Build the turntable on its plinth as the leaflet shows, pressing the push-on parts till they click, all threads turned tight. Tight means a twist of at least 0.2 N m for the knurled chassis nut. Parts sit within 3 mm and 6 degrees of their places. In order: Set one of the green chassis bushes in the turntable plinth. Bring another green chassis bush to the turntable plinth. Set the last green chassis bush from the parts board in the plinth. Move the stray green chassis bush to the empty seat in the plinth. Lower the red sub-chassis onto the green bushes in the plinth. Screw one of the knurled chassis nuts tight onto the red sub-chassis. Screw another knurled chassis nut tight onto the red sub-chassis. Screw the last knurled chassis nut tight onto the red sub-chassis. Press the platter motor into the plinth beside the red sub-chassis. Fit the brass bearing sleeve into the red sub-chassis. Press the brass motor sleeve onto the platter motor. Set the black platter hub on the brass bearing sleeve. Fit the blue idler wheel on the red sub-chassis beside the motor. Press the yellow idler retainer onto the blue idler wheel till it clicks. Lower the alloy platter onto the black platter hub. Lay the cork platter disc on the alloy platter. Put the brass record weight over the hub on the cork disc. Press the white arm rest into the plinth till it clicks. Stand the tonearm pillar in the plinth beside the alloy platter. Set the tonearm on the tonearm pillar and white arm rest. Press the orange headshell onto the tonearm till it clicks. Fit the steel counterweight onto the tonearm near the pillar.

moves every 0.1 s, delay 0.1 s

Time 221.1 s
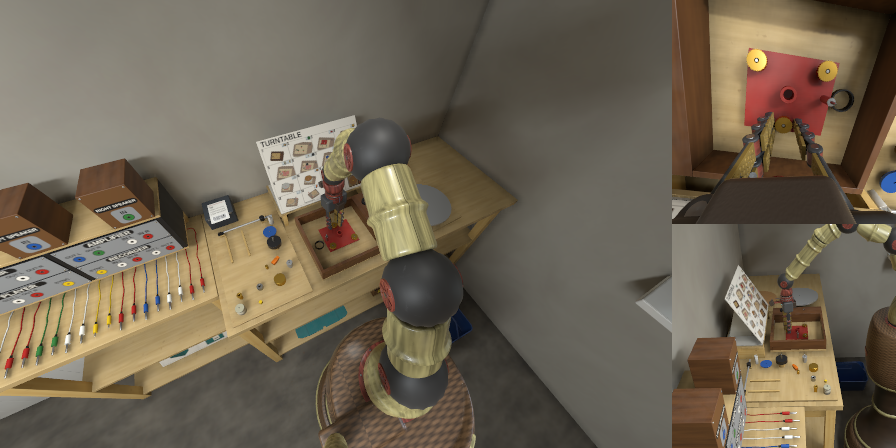C553 R497708405500600499433500425031e518565334

R501498499500448500500
R500498499500448501500
R500499499500447501500
R501498499500447500500
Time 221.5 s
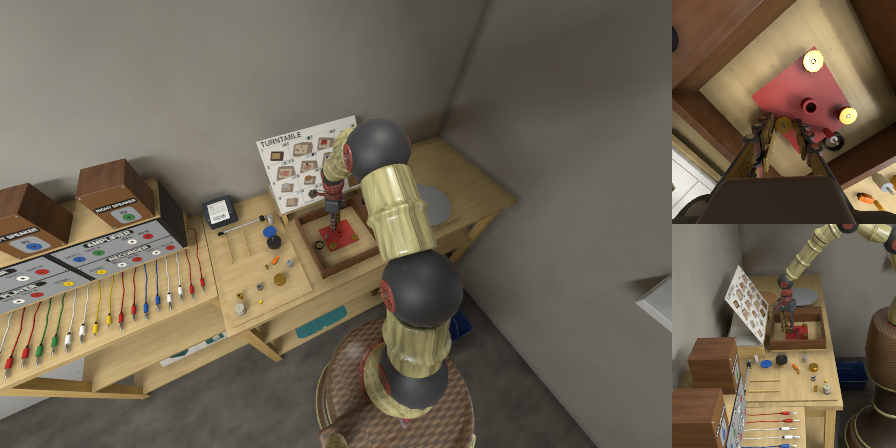C553 R497708405500600500506500400031e518565334

R501498499500448500500
R501498499500448500500
R501499499500447501500
R500499500499447501500
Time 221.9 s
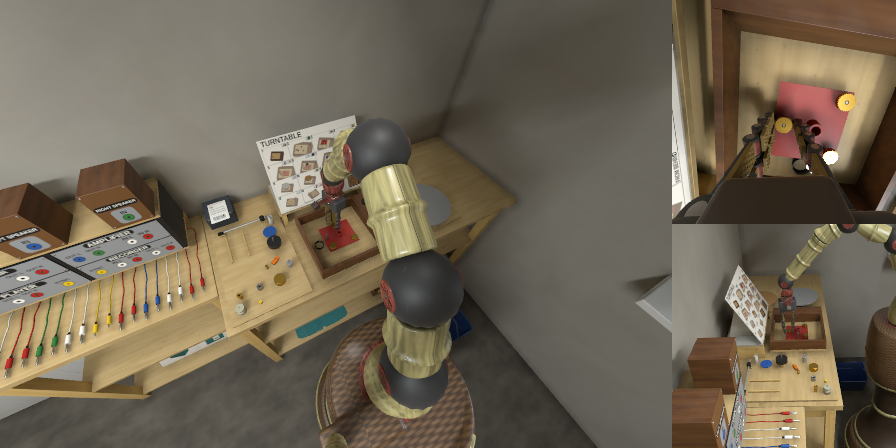C553 R497708405500600500576500435031e519564334

R501498500500448500500
R501498499500448500500
R501498498500447500500
R500498499500447500500
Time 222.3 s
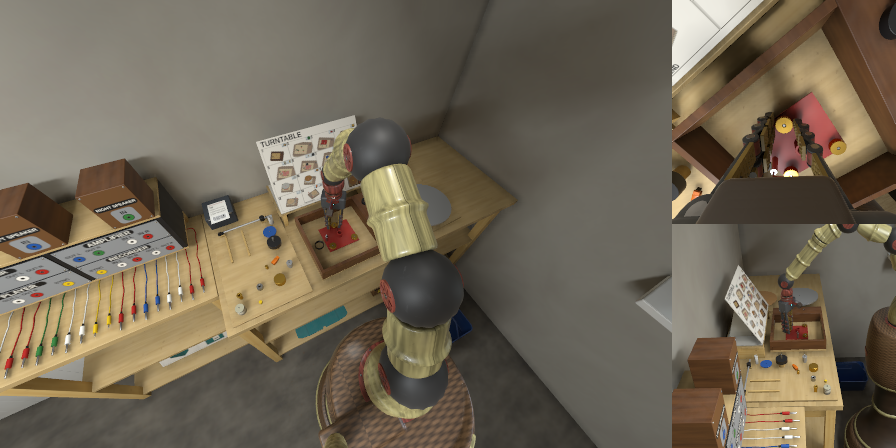C554 R497708405501600500600499508031e518564334

R500498500500448500500
R501499500500448500500
R501499499500447501500
R501499499499447501500
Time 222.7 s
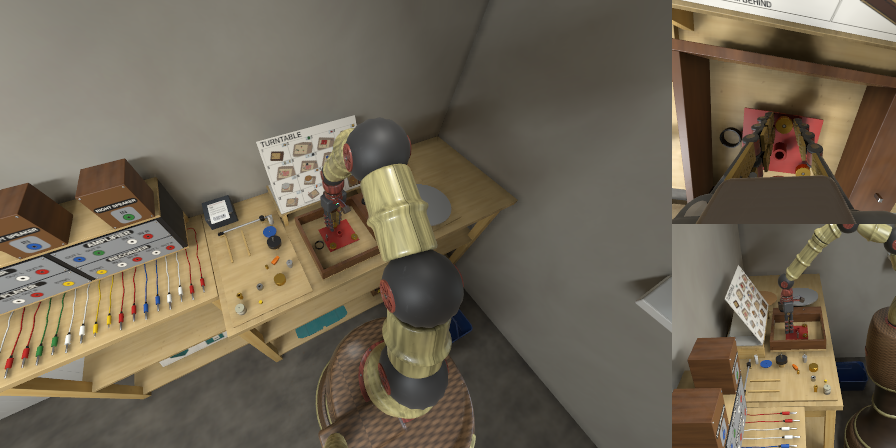C554 R497708405500600500564500577031e519564334

R501498499500448500500
R500498499500448500500
R500498499500447500500
R501498499500447501500
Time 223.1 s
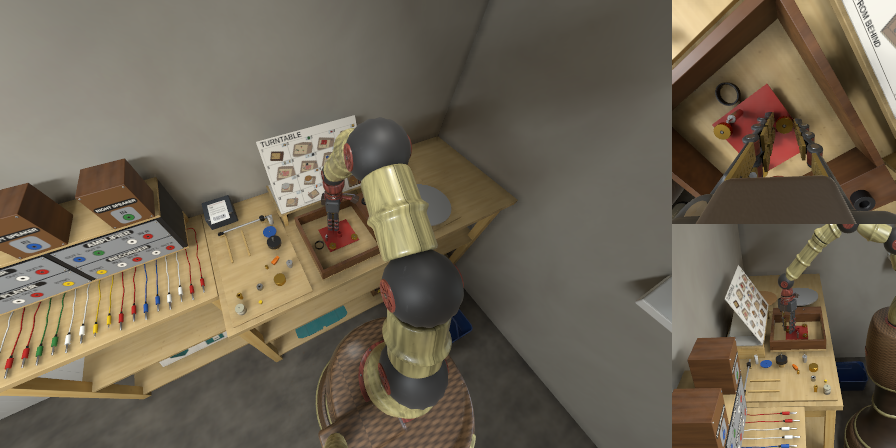C553 R497708405500600500490500600031e519564334

R501498499500448501500
R501498499500448500500
R500499499500451500500
R500499499500469500500
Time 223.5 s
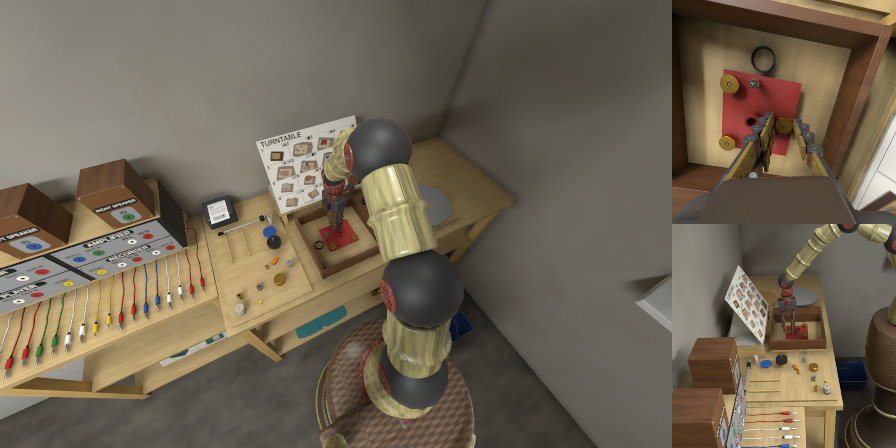C553 R497708405500600500424500565031e519564334

hold
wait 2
R501498499500500500485
hold
hold
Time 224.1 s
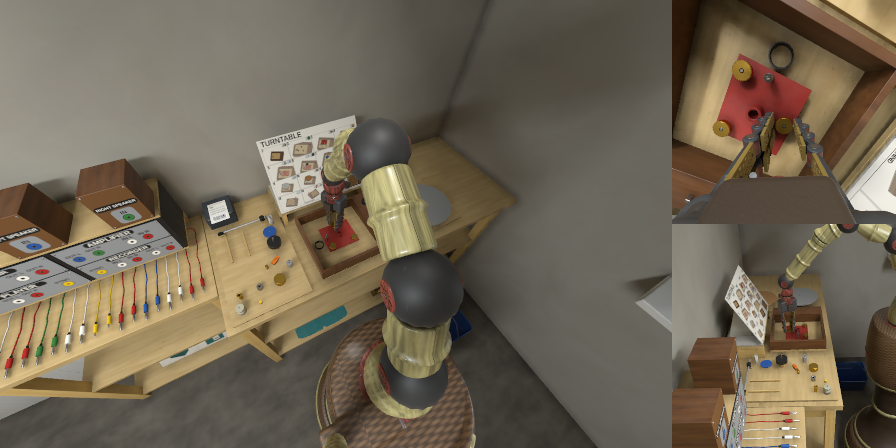C553 R497708405500600500418500557031e519564334

hold
hold
hold
hold
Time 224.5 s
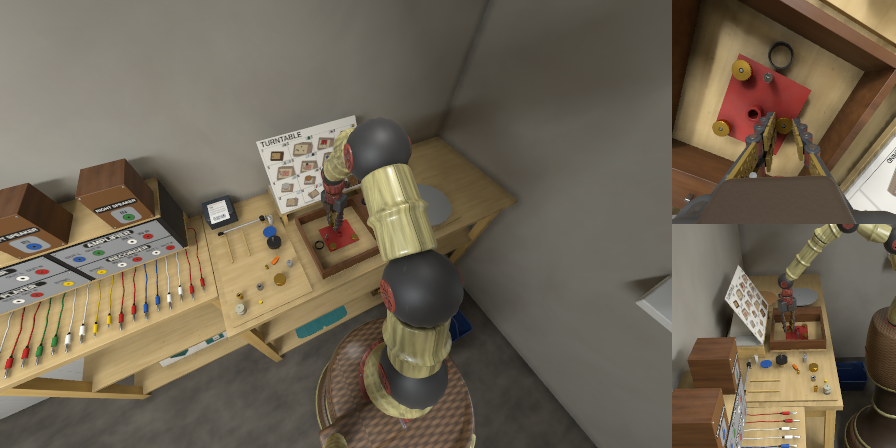C554 R497708405500600500418500557026e519564334

hold
hold
hold
R501499499500512500500
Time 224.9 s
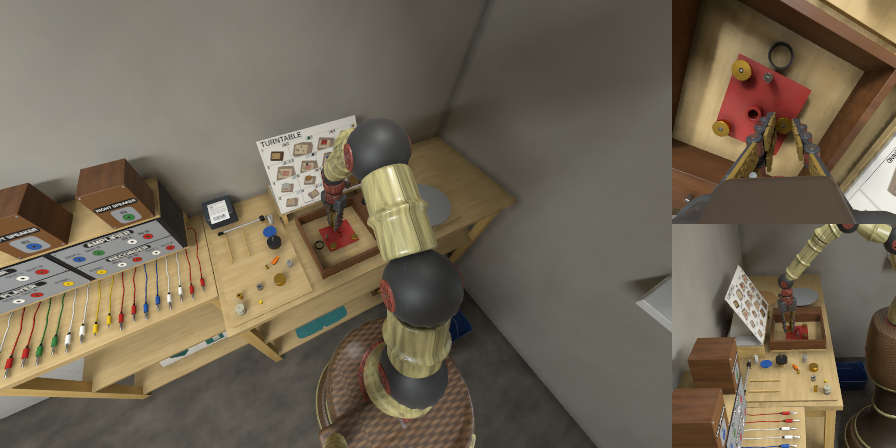C554 R497708405500600500418500557025e519564334

R501499499500533500500
R501499499500548500500
R501499499500552500500
R501499499500553500500
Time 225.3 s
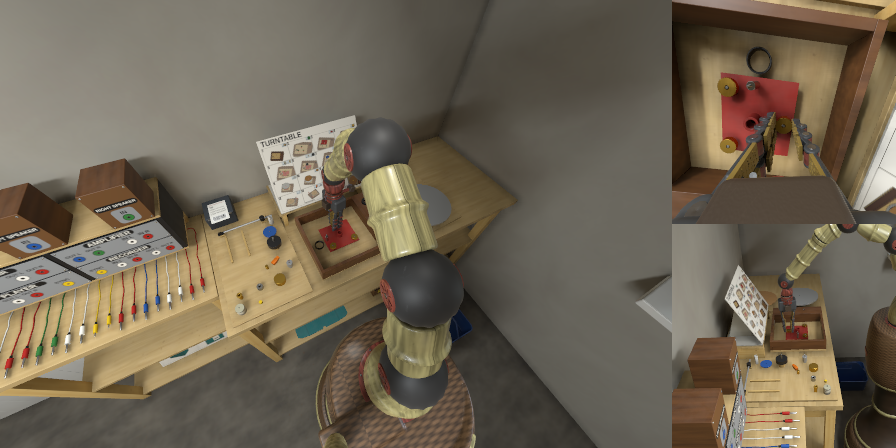C554 R497708405500600500458500591025e519564334

R501499499500553499500
R501499498500553499500
R500499498500553500500
R500499498501553500500
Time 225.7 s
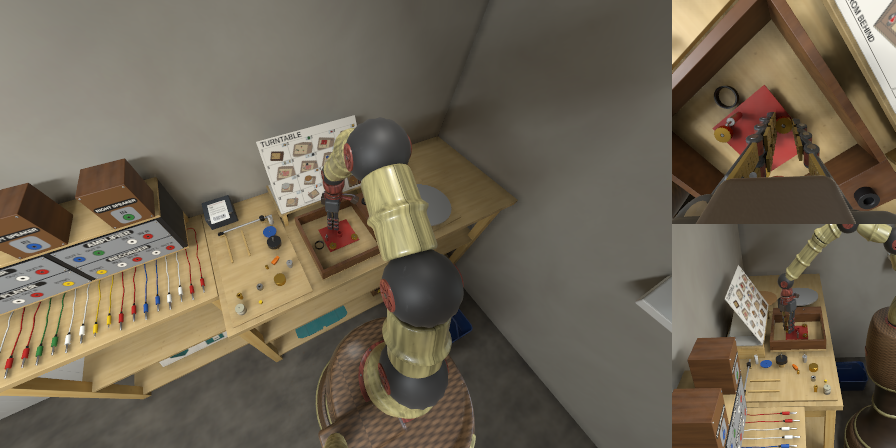C554 R497708405500600500535500594025e519564334

R500499498501553500500
R500499498500553500500
R500499498500553499500
R500499498500553499500
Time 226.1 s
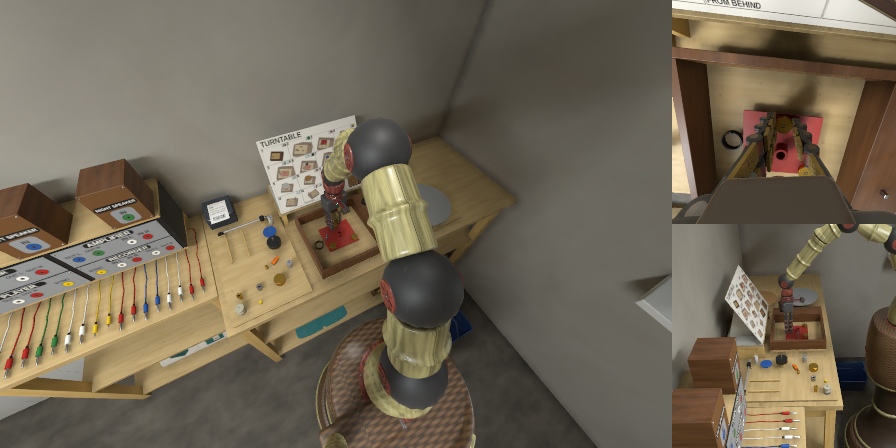C554 R497708405500600500592500540025e518564333

R500499498500553500500
R500499498500553500500
R500499499500553500500
R499499499500553499500
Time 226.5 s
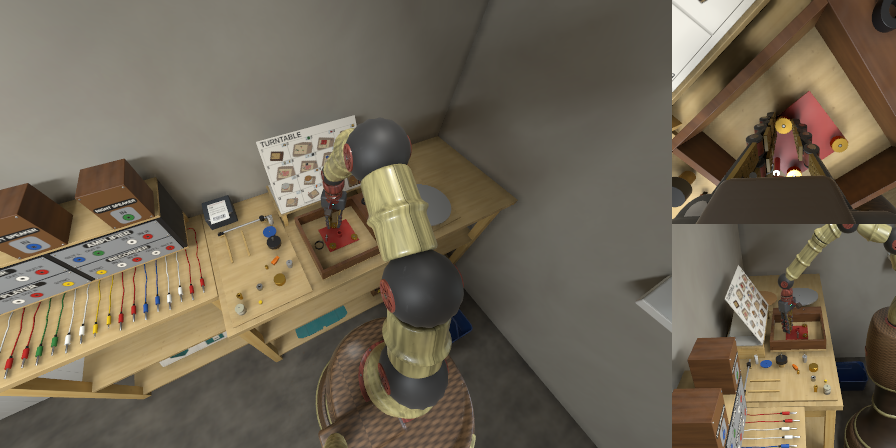C554 R497708405500600500593500462025e518564334

R499499499500553499500
R499499499500553500500
R499499499500553500500
R500499499500553500500
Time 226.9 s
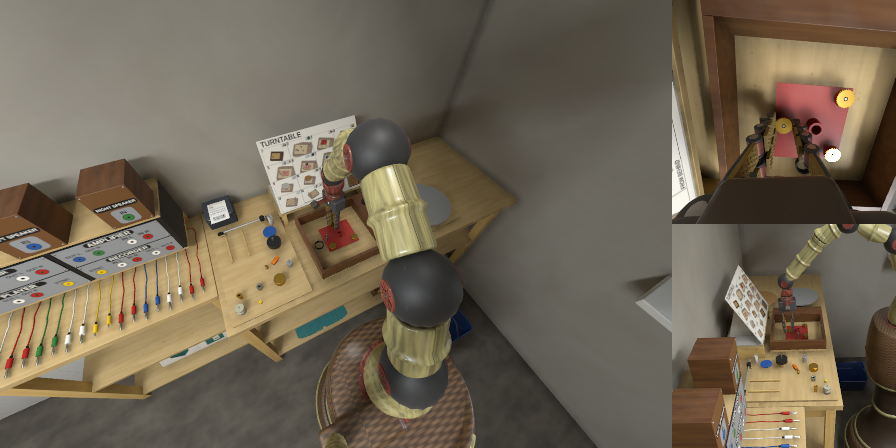C553 R497708405501600500538499407025e518565334

R500499499500553500500
R500499499500553499500
R500499499500554499500
R500499499501543500500
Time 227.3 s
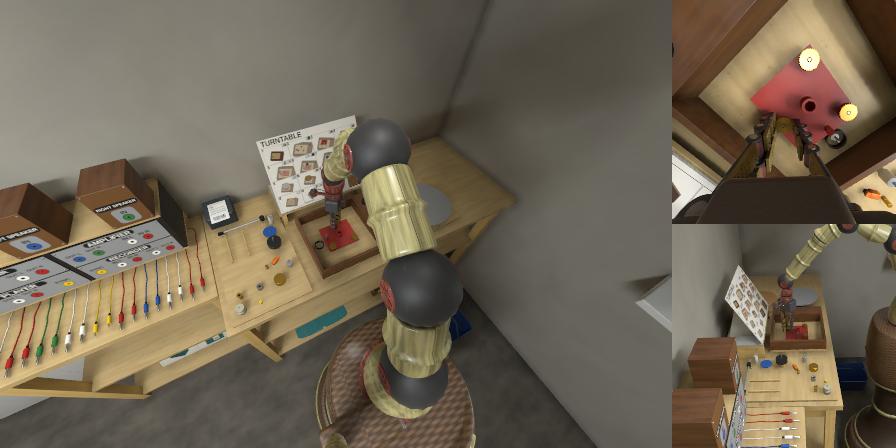C554 R497708405501600499461500408025e518565334

R501498499501523500500
R501498499500509500500
hold
hold
